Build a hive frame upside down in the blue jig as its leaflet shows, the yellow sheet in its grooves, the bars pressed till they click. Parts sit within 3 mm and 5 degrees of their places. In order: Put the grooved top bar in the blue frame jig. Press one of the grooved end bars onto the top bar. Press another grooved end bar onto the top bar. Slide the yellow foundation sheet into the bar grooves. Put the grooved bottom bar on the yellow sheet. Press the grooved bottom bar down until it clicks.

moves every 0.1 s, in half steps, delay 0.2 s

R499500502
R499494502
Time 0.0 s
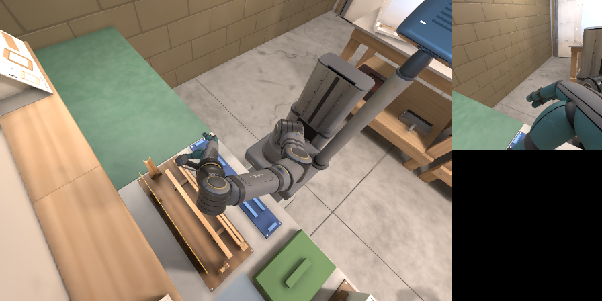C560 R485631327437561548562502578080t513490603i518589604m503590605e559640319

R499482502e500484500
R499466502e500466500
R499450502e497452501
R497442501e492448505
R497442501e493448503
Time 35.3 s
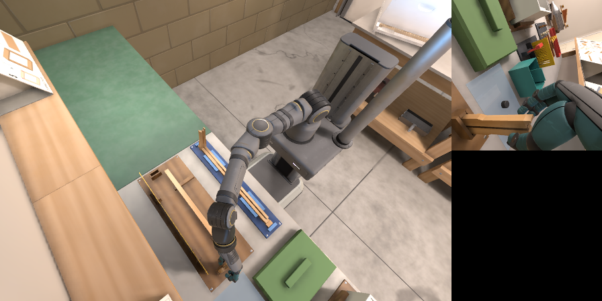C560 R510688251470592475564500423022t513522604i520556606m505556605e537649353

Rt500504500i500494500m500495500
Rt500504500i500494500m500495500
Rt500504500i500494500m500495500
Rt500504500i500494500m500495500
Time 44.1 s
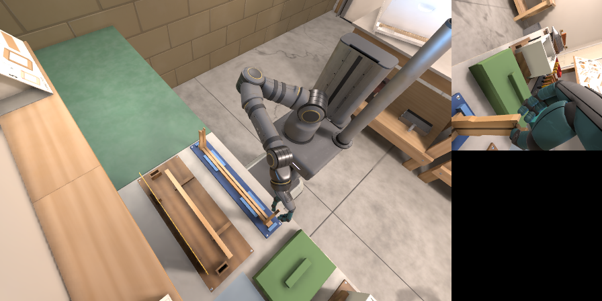C560 R554679293474593474562495422019t513524603i520557605m505556604e530634400

R382478491494562468500t501513496i499493499m500493498e504504519
R374486493495568466500t499485505i501506502m501507503e505498515
R372490492495568466500m500505502e503494507
R372492492494568468500e500494496
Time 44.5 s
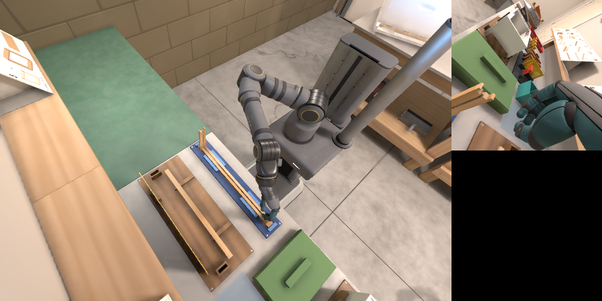C560 R535673292483596479529485406002t514536601i519551604m505551603e531634404

R372492492494568468500e499492490
R372494492494568468500
R372496492494566468500
R371500494493562470500
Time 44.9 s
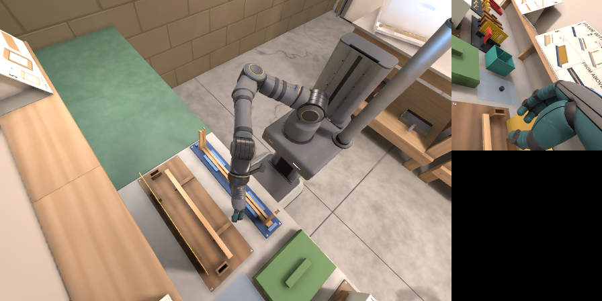C560 R512671290496598481482480404021t513522605i520557605m505556605e531633402

R373506498494558472500
R374512500495554475500e490514456
R375520503496548476500e489524450
R378526505497542479500e489530443
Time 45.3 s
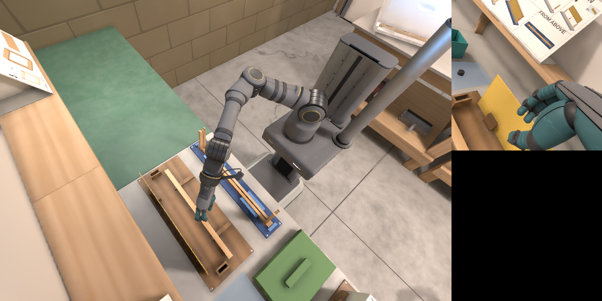C560 R488672290507597477444484418021t513522605i520557605m505556605e530633395

R388530504498536485500e493530441
R401530506498530489500
R429524504500520493500
R453518503500512496500
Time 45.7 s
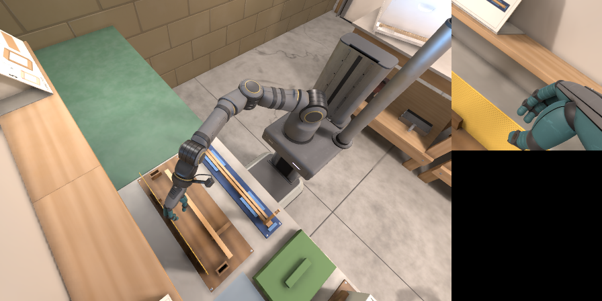C560 R467677291513595472425491435022t513522605i520557605m505556605e528639384

R477508502
R490504501
hold
hold
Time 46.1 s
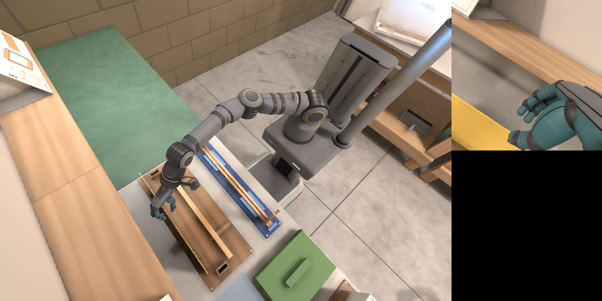C560 R461679291514595472421493439022t513522605i520557605m505556605e528641379

hold
hold
hold
R502498501
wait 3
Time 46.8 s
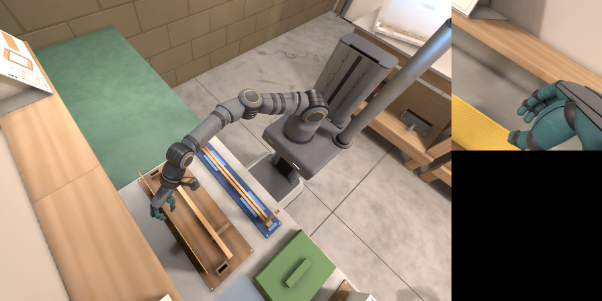C560 R461679291514595472421493439022t513522605i520557605m505556605e528641379

R501504498
R502512497
R503524492497502501500
R504534490
R504540490
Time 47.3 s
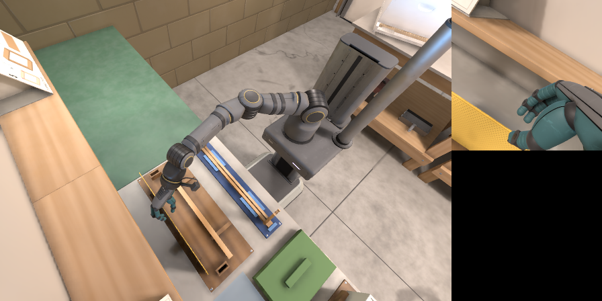C560 R462682290513595471421493439022t513522605i520557605m505556605e528642379

R503542492
R502534494
R502522497
R501510498
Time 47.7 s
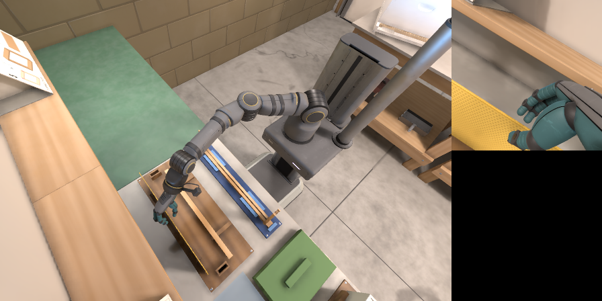C560 R462689289513595471421492439022t513522605i520557605m505556605e528645379

hold
R499500502
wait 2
Rt500505499i500498500m500498500
Rt500507499i500496500m500495500
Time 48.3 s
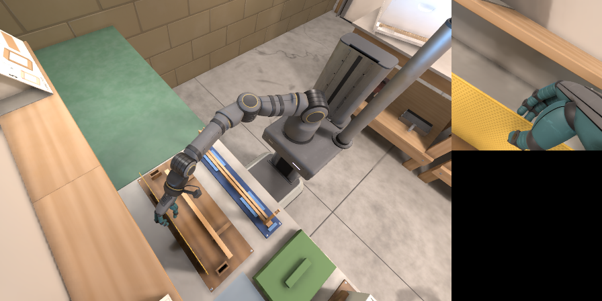C560 R462690289513595471421492439021t513522605i520557605m505556605e528646379

Rt500506500
Rt500504500i500496500m500495500
Rt500503500i500496500m500495500
Rt500504500i500496500m500495500
Ri500496500m500495500
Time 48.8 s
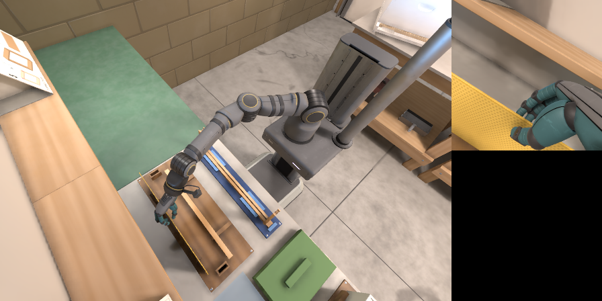C560 R462690289513595471421492439010t513529604i520552605m505551605e528646379

Rt500504500i500496500m500495500
Rt500504500i500495500m500495500
Ri500495500m500498500
Rt500499500i500495500m500500499
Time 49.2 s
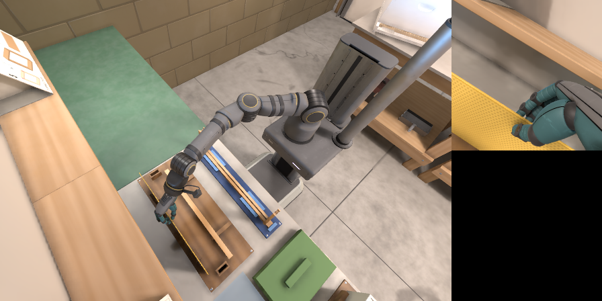C560 R462690289513595471421492439002t513532605i520548605m505546606e528646379

Rt500505498i499499499m500497498
Rt501511496i498497498m500494497
Rt501518493i498495497m499492496
Rm499492496
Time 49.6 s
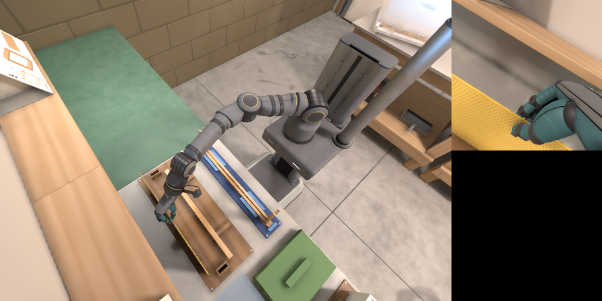C560 R462690289513595471421492439000t513532605i520545605m505545605e528646379

Ri499494497
Rt502515494m500491496
hold
hold
Rt502515494i498494498
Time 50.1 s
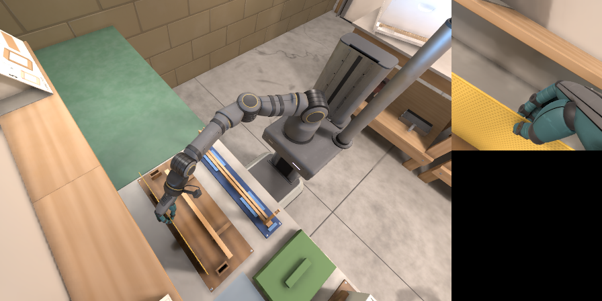C560 R462691289513595471421492439000t513534604i520545604m506544605e528646379

hold
Rm498493496
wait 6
R500492500
R500482500
R500462500
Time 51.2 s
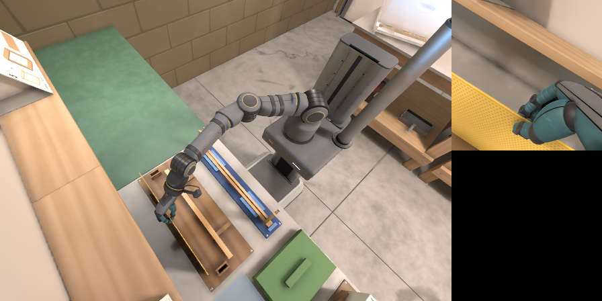C560 R462690289513595471421492439000t513534604i519545605m506545605e528645379

R502446501e502482501
R507426507e500474507
R515416514500498500500
R536416530
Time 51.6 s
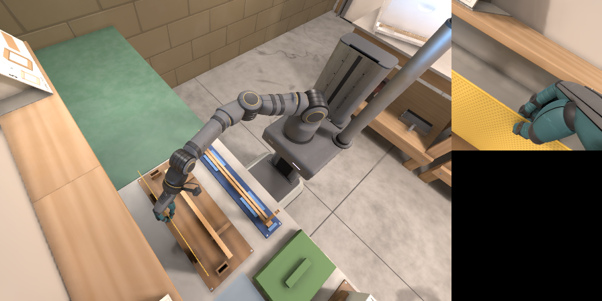C560 R463682289513595471421492439000t513534604i519545605m506545605e528642379

R557428548499498502500
R571438560499498502500
R575442565500496500500e523454598
R576442563500496500500e528462589
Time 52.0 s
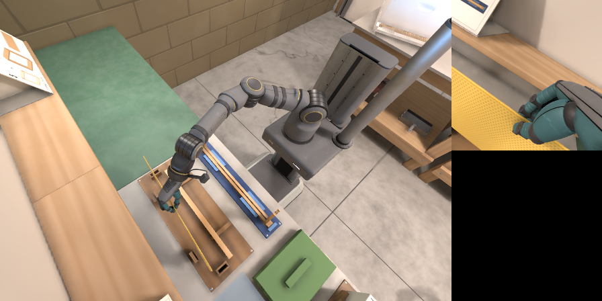C560 R471668296512595470422490439000t513534604i519545605m506544605e530632392

R576442563500496500500
R574442562498496499500
R574442562498496499500
R576446563500496500500e545478574
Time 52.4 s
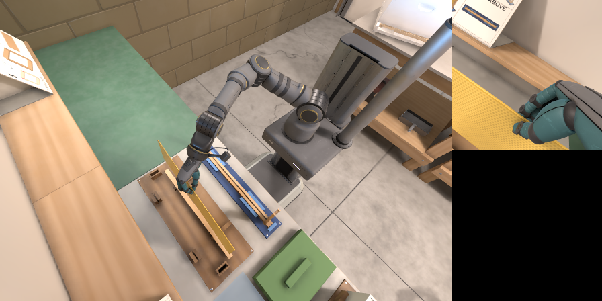C560 R485657308512595470423489437000t513534604i519545605m506544605e536625409

R578450564500496500500
R580458565
R582466569
R580478568e559510571
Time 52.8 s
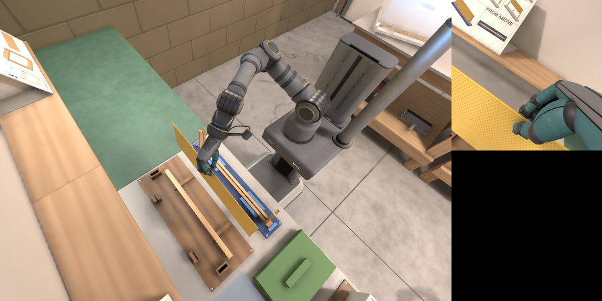C560 R500648320511595470424488436000t513534604i519545605m506544605e546621422

R578490564501498498500
R565498554
R553500543
R537500531
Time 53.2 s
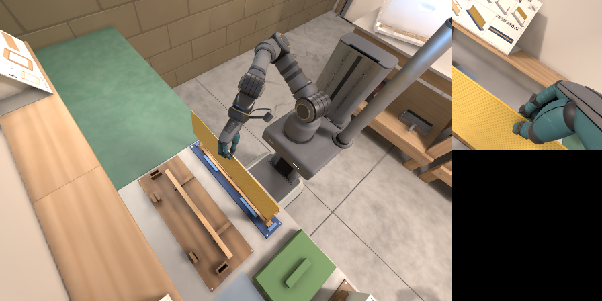C560 R514645331511595470425488435000t513534604i519545605m506544605e557623435

R523500520
R511500509
hold
hold
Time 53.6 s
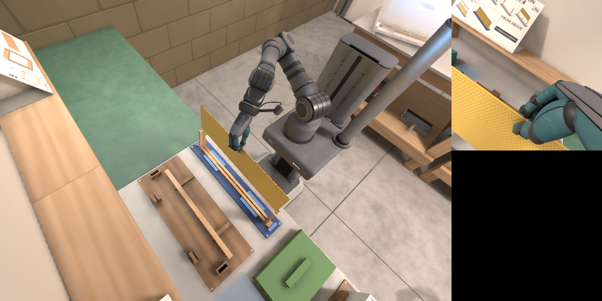C560 R520646336512595470425489435000t513534604i519545605m506544605e561625439

hold
hold
hold
hold
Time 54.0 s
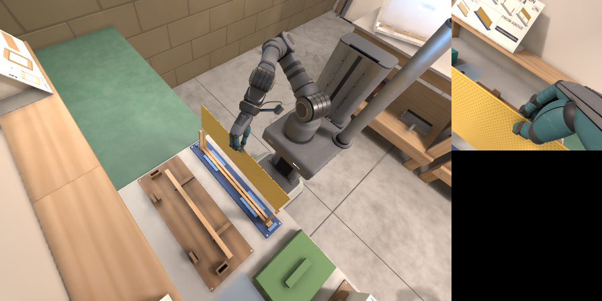C560 R520646336512595470425489435000t513534604i519545605m506544605e561625439

R497500498
hold
hold
hold
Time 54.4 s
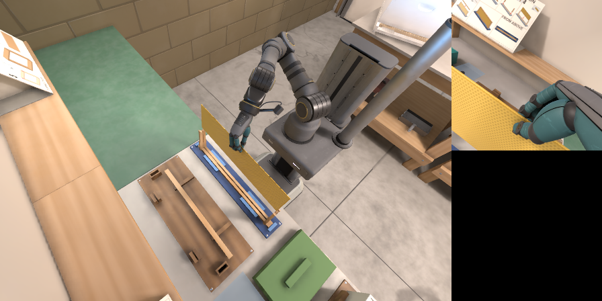C560 R520646336512595470425489435000t513534604i519545605m506544605e561625439

R500502500501498498500
R500508500
R498516499502498497500
R498522499
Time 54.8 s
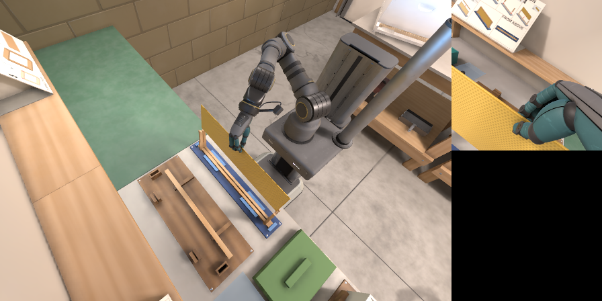C560 R520646336513595471425490434000t513534604i519545605m506544605e561625439

R498520499
R500516500
hold
hold
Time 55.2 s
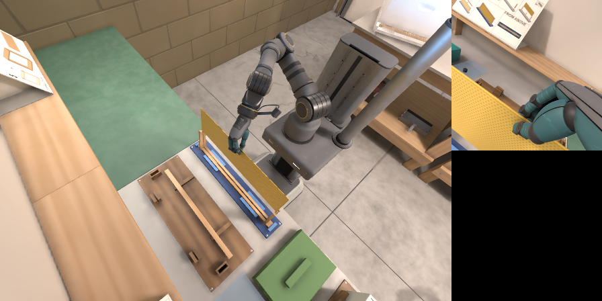C560 R520650336514595471425491434000t513534604i519545605m506544605e561626439

R498500499
hold
hold
hold
R499502502
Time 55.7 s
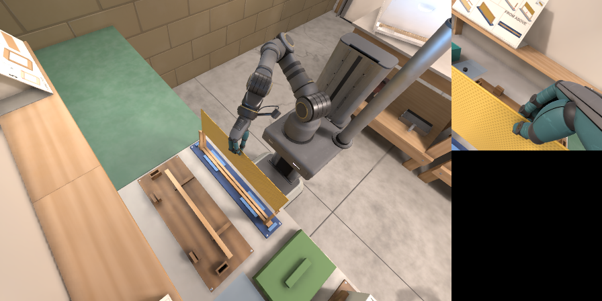C560 R520651336514595471425491434000t513534604i519545605m506544605e561626439

R499504502
R500506500
R498508499
R498508499
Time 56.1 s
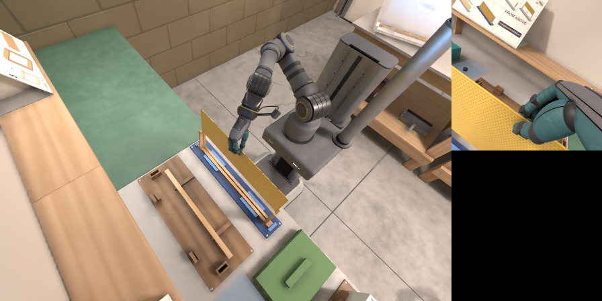C560 R520651336514595471425491434000t513534604i519545605m506544605e561626439

R498510499
R500510500
hold
hold
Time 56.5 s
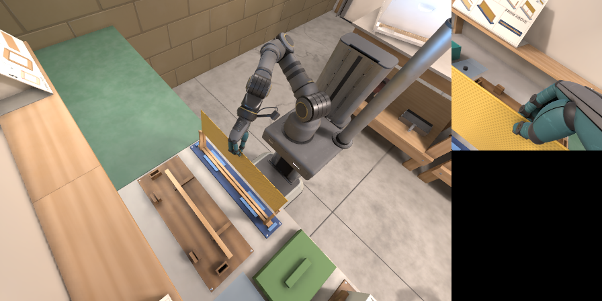C560 R520653336514595471425491434000t513534604i519545605m506544605e561626439

hold
R498506499
R498514499
R498528499
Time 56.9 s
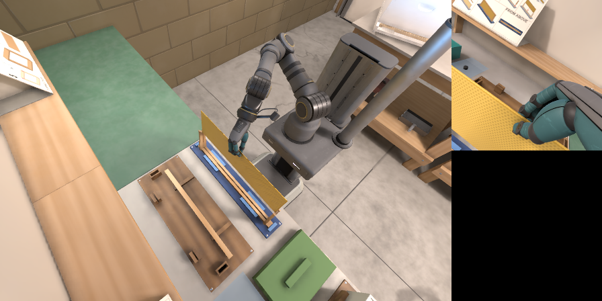C560 R520654336514595471425491434000t513534604i519545605m506544605e561626440

R498538499
R500548500e498516506
R500554500e497518505
R500556500e500512504
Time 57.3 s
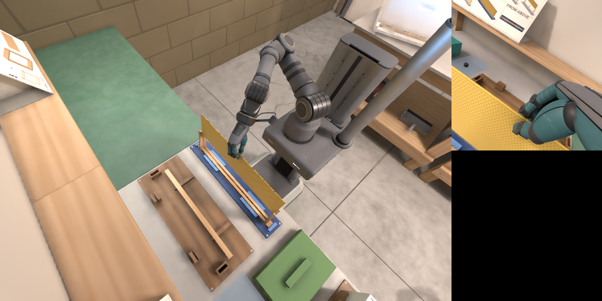C560 R520661336514595471425491434000t513534604i519545605m506544605e562628440

R498558499
R500558500
R500558500
R500556500
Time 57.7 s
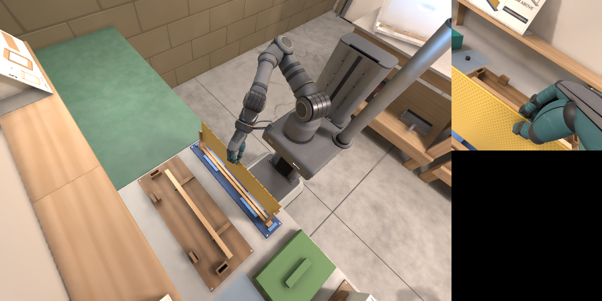C560 R520672336514595471425491434000t513534604i519545605m506544605e561629441

R501552498
R498544499
R498536499
R498526499
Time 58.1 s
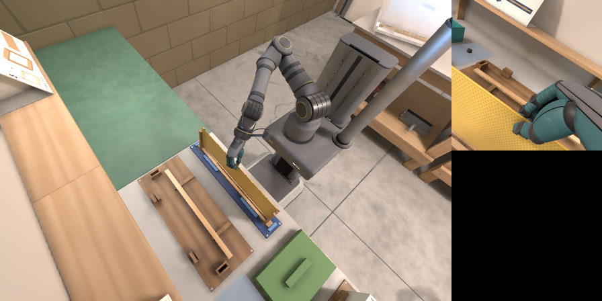C560 R520682336514595471425491434000t513534604i519545605m506544605e560630440

R500520500
hold
hold
hold
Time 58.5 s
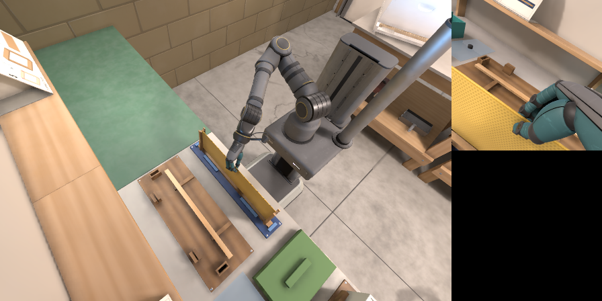C560 R520686336514595471425491434000t513534604i519545605m506544605e560630440

R498500499t502511496i499495498m499495497
Rt501504499i500498499m500498499
Rt500499500i500501500m500501500
Rt500499500i500501500m500501500
Rt500498500i500502500m500502500
Rt500498500i500502500m500502500
Rt500494500i500506500m500506500
Rt500491500i500509500m500510500
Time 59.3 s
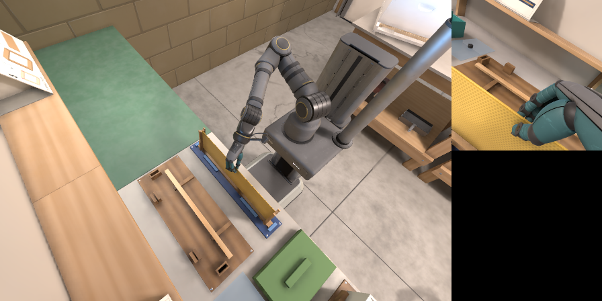C560 R520686336514595471425491434003t513531605i520547605m506547605e560630440

hold
hold
hold
hold
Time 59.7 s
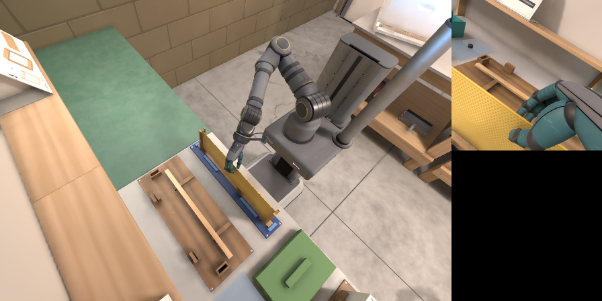C560 R520686336514595471425491434020t513523605i520556605m506556605e560630440

Rt499499500
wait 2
R500488500t500495500i500505500m500505500e502506504
R498474499t500494500i500506500m500506500
R494448494t500495500
R483434486
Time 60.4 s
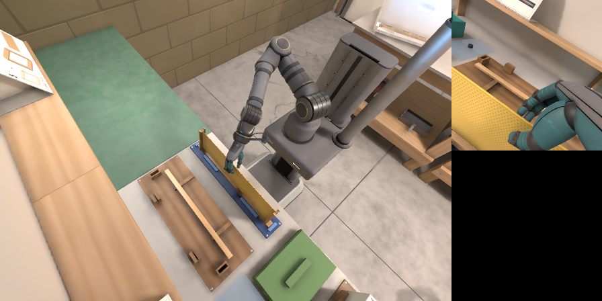C560 R520685336514595471425491434026t512520605i520558605m506559605e560630440

R456444465498502503500
R427468444498506506500
R410488429499508509500e426482429
R404498424499508509500e426492422
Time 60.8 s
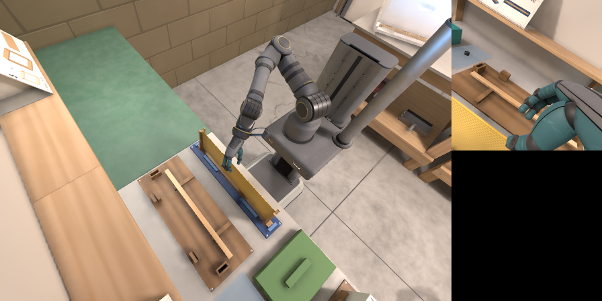C560 R515675332513595471425490435033t512517605i520562605m506562605e555627435

R404508424499508509500e430502420
R407520426497508508500e436510419
R413542432498506506500e441524422
R423566442501504503500e447538426
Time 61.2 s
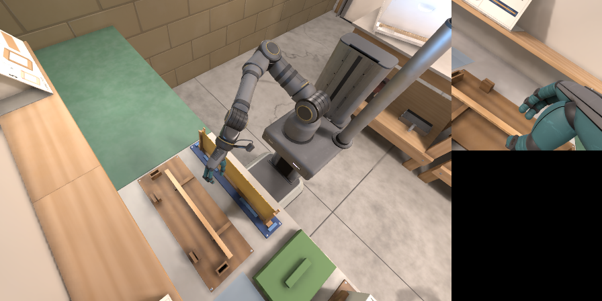C560 R497675318507595470422487438033t512517605i520562605m506562605e541627420

R439590454504502498500e455548436
R455604467503500495500e463556446
R472606477503500492500e472558458
R484598488503498492500
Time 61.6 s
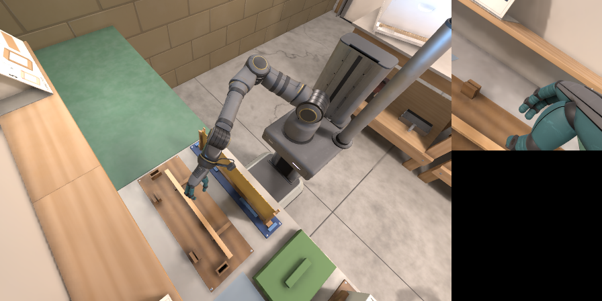C560 R484687308507595471421488440033t512517605i520562605m506562605e532635408

R492574495
R495550497502498497500
R498526499501500498500
hold
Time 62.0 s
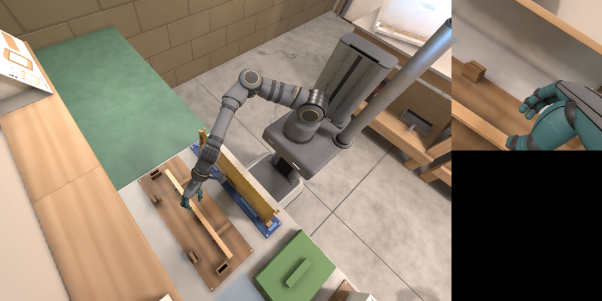C560 R481704306512595472421492439033t512517605i520562605m506562605e530643404

hold
hold
hold
hold
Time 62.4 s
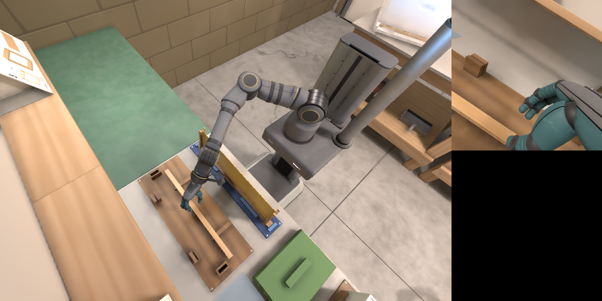C560 R481706305512595473421493439033t512517605i520562605m506562605e529643403

R499508497
R499520494
R500538493
R503550492
R503546492
R502536494e496526491
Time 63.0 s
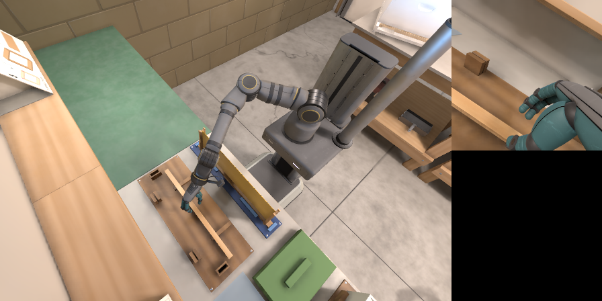C560 R481711304512595473421493439033t512517605i520562605m506562605e529646401

R499518497e499514497
R501508498e500508500
hold
hold
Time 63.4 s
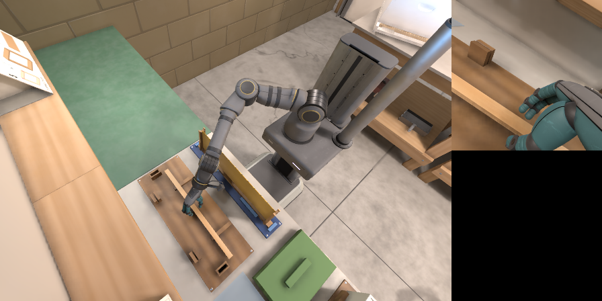C560 R481717303512595473421493439033t512517605i520562605m506562605e528649400

hold
Rt500504500i500498500m500497500
Rt500506500i500496500m500495500
Ri500496500m500495500
Rt500505500i500496500m500495500
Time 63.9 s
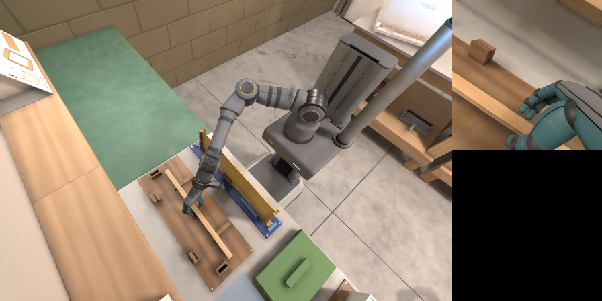C560 R481717303512595473421493439028t512519605i520561605m506560605e528649400

Rt500505500i500495500m500495500
Rm500495500
Rt500504500i500495500m500495500
Rt500500499i500495500m500499500
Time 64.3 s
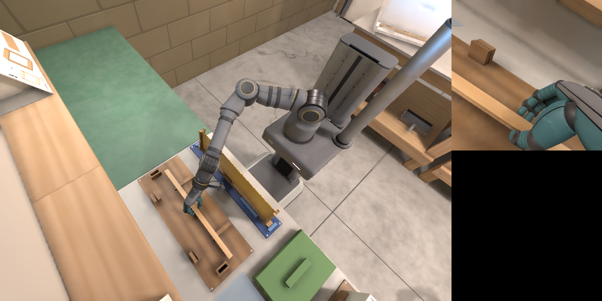C560 R481717303512595473421493439018t513525605i520555605m506555605e528649400

Ri500495500
Rt501507498i500498499m499496498
Rt501515496i499497498m499493497
Rt502520495i499495498m499492497
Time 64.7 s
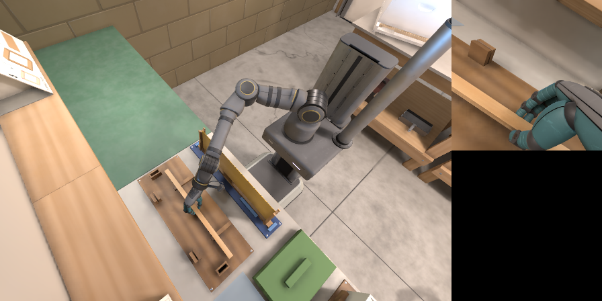C560 R481717303512595473421493439016t512524604i520552606m506553605e528649400

Rt502518495i499494498
Rt501516495i499492498m500492497
hold
Rm500491496
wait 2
Rt502515495
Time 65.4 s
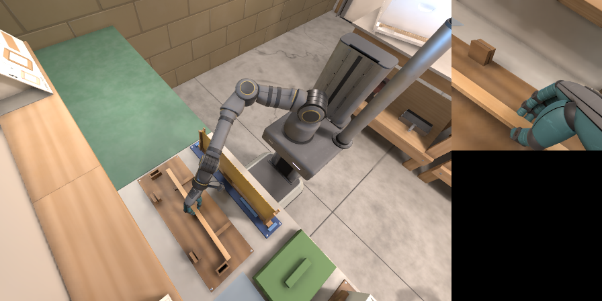C560 R481717303512595473421493439014t513527604i520553605m505553605e528649400

hold
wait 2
Rt501515495
Rt500516495
hold
